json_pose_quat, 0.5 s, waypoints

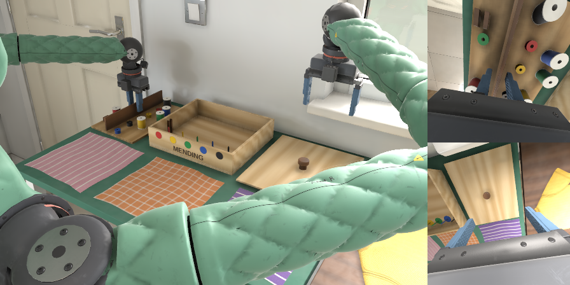R 828 -320 233, 0 0 -100, 0 -100 0, 110. L 849 381 43, 0 0 -100, -3 -100 0, 30. Base. Camera -141 -595 671, 73 47 -50, 54 -84 0
{"right": {"position": [0.828, -0.320, 0.233], "rotation": [0.001, -1.000, 0.000, 0.001], "gripper": 0.110}, "left": {"position": [0.849, 0.381, 0.043], "rotation": [0.000, 1.000, -0.013, 0.001], "gripper": 0.030}, "base": [0.000, 0.000, 0.000]}

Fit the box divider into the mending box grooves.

{"left": {"position": [0.848, 0.381, 0.043], "rotation": [0.002, 1.000, -0.013, 0.001], "gripper": 0.000}}
